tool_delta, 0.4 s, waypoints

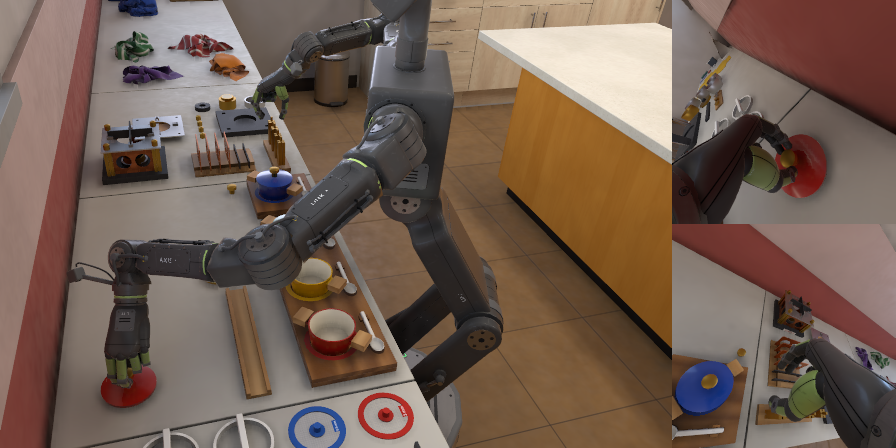R -154 707 1590, 1 100 0, -100 1 10, 42, tips 15 18 124, 23 75 125, 6 76 125, -10 40 66, -22 39 60. L -362 889 783, 0 100 0, -6 0 100, 25, tips 15 -26 124, 24 -66 126, 6 -66 126, -10 -40 66, -21 -39 59. Base. Camera 936, 2 56 83, 100 -4 0

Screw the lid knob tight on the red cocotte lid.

R500500500500500500501t500500500i500501500m500501500r500500500l500500500 L502500499500500500481t501482495i499508498m500507497r500500497l500500497 B500500500
